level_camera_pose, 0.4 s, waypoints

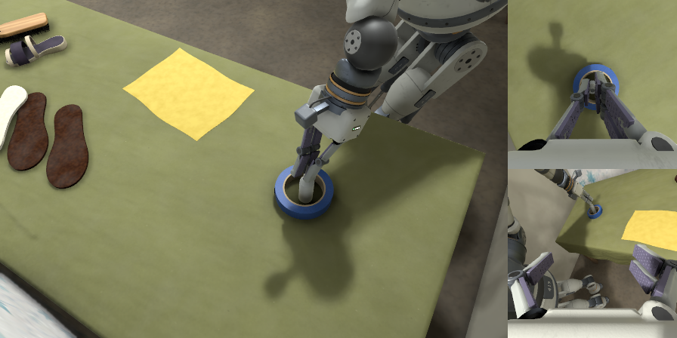R 35 319 848, 11 57 -82, -90 41 16, 120. L 60 519 338, -33 91 -26, -59 2 81, 8. Camera 618, -6 83 55, 100 7 0
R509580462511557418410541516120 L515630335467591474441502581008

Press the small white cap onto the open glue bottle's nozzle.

L515630335467592478441498581000
